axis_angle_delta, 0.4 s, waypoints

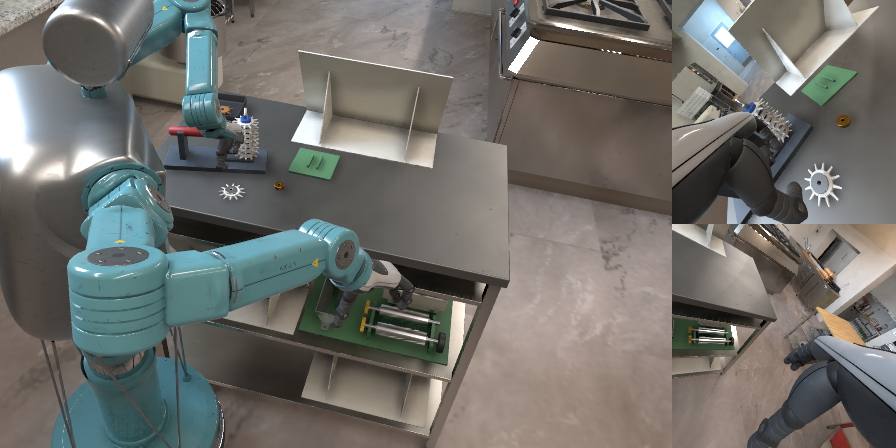R 386 -442 197, 0 0 -100, 100 0 0, 96, tips 15 -12 123, 21 106 124, 4 106 125. L 363 175 99, 0 1 -100, -66 -75 0, 34, tips 15 -13 110, 15 -80 110, 6 -44 74. Base. Camera 2 -919 904, 40 64 -66, 88 -46 9

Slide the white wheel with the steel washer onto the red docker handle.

right position: 0.0 0.0 0.0; rotation: 0.92 -0.37 0.13 0.1
left position: -0.3 -0.3 -9.8; rotation: 0.11 0.85 -0.51 0.8; thumb: -0.1 0.1 0.0; index: 0.0 0.0 0.0; middle: 0.0 0.0 0.0
base: 0.0 0.0 0.0
